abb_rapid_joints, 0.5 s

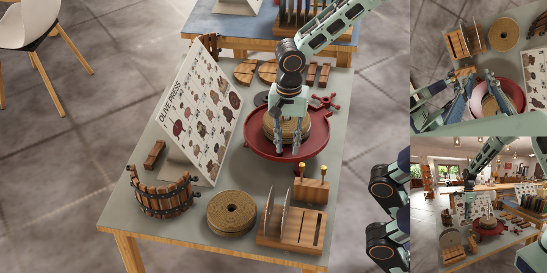R joints -35 24 -10 104 11 50 -71, 452 241 218, 0 9 -100, 100 -1 0, 30. Torso joints 317. Base. Camera 306 1280 1274, 25 -68 -69, -96 -26 -9
MoveAbsJ [-34.7,24.4,-9.6,104.0,11.4,50.2,-70.6], vmax, fine, tool0;
g_MoveTo 30.0;
Set_torso [317.3];
Set_base [0.0,0.0,0.0];

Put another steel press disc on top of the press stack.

MoveAbsJ [-47.4,34.9,-8.9,89.3,6.5,56.3,-53.0], vmax, fine, tool0;
Set_base [0.1,0.0,0.0];
